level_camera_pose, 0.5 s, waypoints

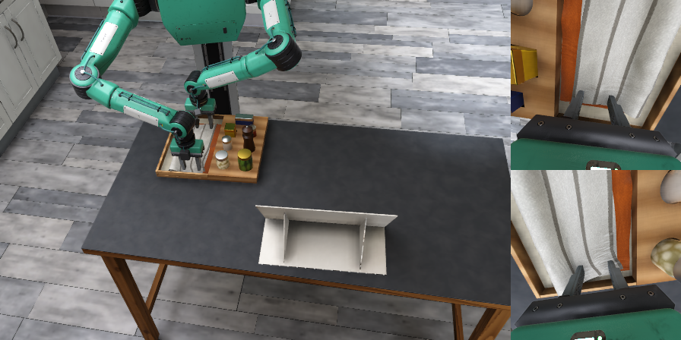R -316 1337 1254, 0 100 -1, 99 0 -13, 46. L -284 1337 1477, 1 100 0, -99 1 13, 46. Base. Camera 1363, -4 74 67, 100 6 0
R421834564500600499599500487046 L429834619501600500401501513046 B500500500

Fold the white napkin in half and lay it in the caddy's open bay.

R422833564500600499599500487052 L430833619502600499401502513052
